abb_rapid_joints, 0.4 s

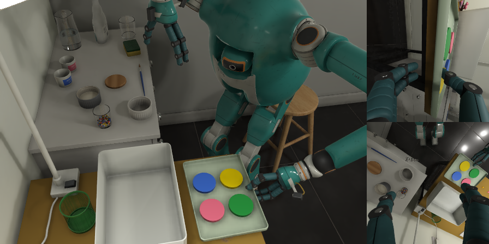R joints 148 52 -86 91 126 -96 -18, 438 -40 381, 0 0 -100, 0 100 0, 126, tips 0 -75 146, 12 74 147, -12 74 147. L joints 78 96 -123 121 -89 -42 -25, 403 313 -7, 72 -53 -45, 35 -28 90, 41, tips 0 31 146, 12 -27 146, -12 -27 146. Torso joints 404. Camera 964 548 857, -51 -50 -70, -69 72 -1
T_ROB_R: MoveAbsJ [148.0,51.7,-86.4,91.3,126.4,-96.4,-18.0], vmax, fine, tool0;
T_ROB_R: g_MoveTo 126.1;
T_ROB_R: Set_thumb [0.0,-74.9,145.6];
T_ROB_R: Set_index [11.5,73.6,146.7];
T_ROB_R: Set_middle [-11.5,73.6,146.7];
T_ROB_L: MoveAbsJ [78.2,96.0,-122.9,121.3,-88.5,-42.4,-24.9], vmax, fine, tool0;
T_ROB_L: g_MoveTo 41.1;
T_ROB_L: Set_thumb [0.0,30.9,145.8];
T_ROB_L: Set_index [11.5,-27.3,146.1];
T_ROB_L: Set_middle [-11.5,-27.3,146.1];
Set_torso [404.4];

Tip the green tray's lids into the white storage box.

T_ROB_R: MoveAbsJ [148.0,51.7,-86.4,91.2,126.4,-96.4,-18.0], vmax, fine, tool0;
T_ROB_L: MoveAbsJ [74.8,94.0,-123.4,118.5,-93.3,-49.8,-21.8], vmax, fine, tool0;
T_ROB_L: g_MoveTo 38.0;
T_ROB_L: Set_thumb [0.0,27.4,144.9];
T_ROB_L: Set_index [11.5,-27.6,146.1];
T_ROB_L: Set_middle [-11.5,-27.6,146.1];
